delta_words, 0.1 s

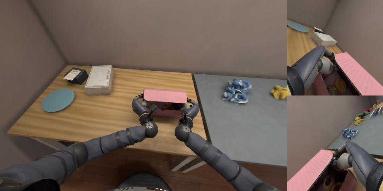R 241 526 406, -16 32 93, 97 -14 21, 0, tips 18 36 125, 28 50 126, 6 48 123, -10 43 55, -22 42 51. L 0 526 430, 33 32 89, 91 14 -39, 0, tips 17 -38 124, 23 -54 126, 7 -50 125, -10 -43 56, -22 -41 51. Base. Head 3 50. Camera 655, 0 77 64, 100 0 0

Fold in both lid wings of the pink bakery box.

R left 3 down 4 away 1 tipnear 1 ccw 1t500512496i495492497m500498499r500499500l501500500 L right 3 down 3 away 1 tipnear 1 cw 1 open 1t498482493i497515494m498507496r500501500l500500500 B500500500
